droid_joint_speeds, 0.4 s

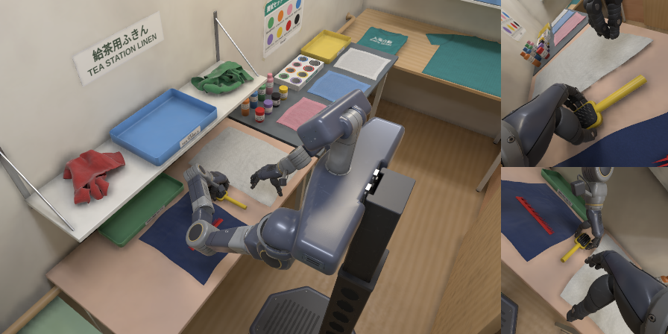R joints 72 77 -123 139 20 -67 75, 333 -171 97, 0 0 -100, 99 17 0, 96, tips 15 -13 123, 21 106 124, 4 106 126, -12 107 121, -28 104 102. L joints -2 60 -68 45 85 -61 -60, 525 -112 16, 0 0 -100, 6 100 0, 53, tips 16 -13 125, 21 -81 125, 4 -81 125, -13 -81 122, -28 -78 109. Torso joints 629. Base. Camera -138 729 1279, 36 -59 -72, -85 -52 0

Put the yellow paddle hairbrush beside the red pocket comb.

[0.00, -0.01, -0.01, 0.00, -0.01, 0.00, 0.00, 0.00, 0.000, 0.000, 0.000, 0.000, 0.000, 0.000, 0.000, 0.000, 0.000, 0.000, 0.000, 0.000, 0.000, 0.000, 0.000, 0.13, 0.05, -0.09, 0.24, -0.03, -0.02, 0.24, 0.60, 0.000, 0.000, 0.000, 0.000, 0.000, 0.000, 0.000, 0.000, 0.000, 0.000, 0.000, 0.000, 0.000, 0.000, 0.000, 0.002, 0.000, 0.000, 0.000]
